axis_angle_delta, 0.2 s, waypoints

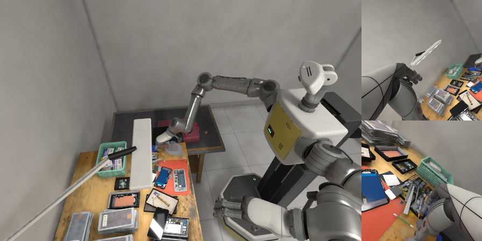R 719 -217 67, 0 0 -100, 99 10 0, 5, tips 17 35 122, 18 66 124, 7 47 80, -11 44 71. L 513 401 545, 33 -18 -93, -82 43 -38, 104, tips 9 10 133, 25 -112 135, 6 -113 135, -11 -113 131. Camera 701 577 1124, -9 -71 -70, -99 13 0

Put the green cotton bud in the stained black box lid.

right position: 0.2 -0.1 -2.6; gripper: 0.5; thumb: 0.0 0.0 0.0; index: 0.0 -0.1 0.0; middle: 0.0 0.0 0.0; ring: 0.0 0.0 -0.1
left position: 0.0 0.0 0.0
